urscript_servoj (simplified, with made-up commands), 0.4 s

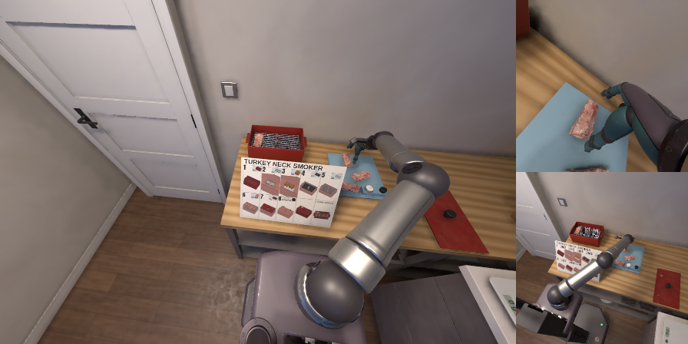R joints 41 74 36 47 -20 32 -27, 745 -274 82, 0 0 -100, 100 3 0, 96, tips 15 -11 123, 23 102 125, 6 106 125, -10 40 66, -22 39 60. Torso joints 794. Base. Camera 17 161 792, 60 8 -80, 13 -99 0
servoj([0.7117, 1.2920, 0.6243, 0.8253, -0.3537, 0.5611, -0.4650])
rq_move(0)
set_thumb([0.015, -0.011, 0.123])
set_index([0.023, 0.102, 0.125])
set_middle([0.006, 0.106, 0.125])
set_ring([-0.010, 0.040, 0.066])
set_little([-0.022, 0.039, 0.060])
set_torso([0.794])
set_base([0.000, 0.000, 0.0000])

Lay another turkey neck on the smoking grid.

servoj([0.7007, 1.3572, 0.6104, 0.8172, -0.3591, 0.4992, -0.4760])
set_thumb([0.015, -0.012, 0.123])
set_index([0.023, 0.104, 0.125])
set_ring([-0.010, 0.040, 0.065])
set_little([-0.021, 0.039, 0.060])
